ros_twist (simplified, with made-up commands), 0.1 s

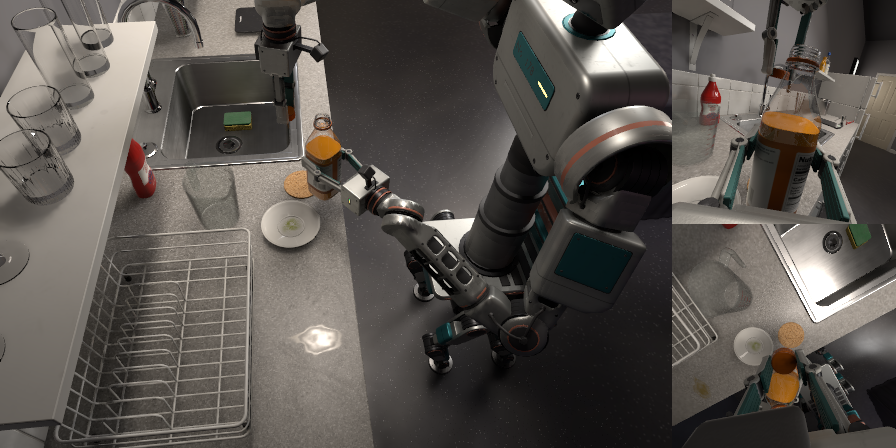R 652 -26 272, 2 1 -100, -31 -95 -1, 39. L 580 18 164, 61 -79 0, -79 -61 0, 70. Camera 620 825 960, -6 -60 -80, -100 9 0

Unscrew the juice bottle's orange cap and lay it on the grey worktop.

right_twist: {linear: {x: 0.056, y: -0.032, z: -0.218}, angular: {x: 0.03, y: 0.00, z: -0.12}}
right_gripper: {position: 0.029}
left_twist: {linear: {x: 0.000, y: 0.000, z: 0.000}, angular: {x: 0.00, y: 0.00, z: 0.00}}
left_gripper: {position: 0.068}
